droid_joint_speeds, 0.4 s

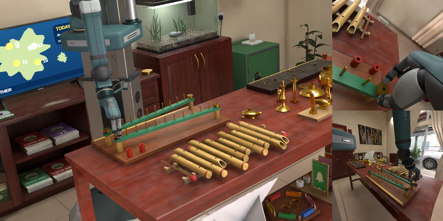R joints -34 60 110 -27 0, 487 308 872, 0 0 -100, 83 56 0, 11, tips 11 29 124, 18 64 125, 7 45 69. Torso joints 801. Base. Camera 1891 1069 1551, -87 -34 -36, -33 94 -10

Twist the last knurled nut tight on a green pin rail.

[0.00, 0.00, 0.00, 0.00, 0.00, 0.83, -0.002, -0.041, 0.007, -0.008, 0.039, 0.007, 0.000, 0.000, 0.000, 0.000, 0.000, 0.000, 0.000]
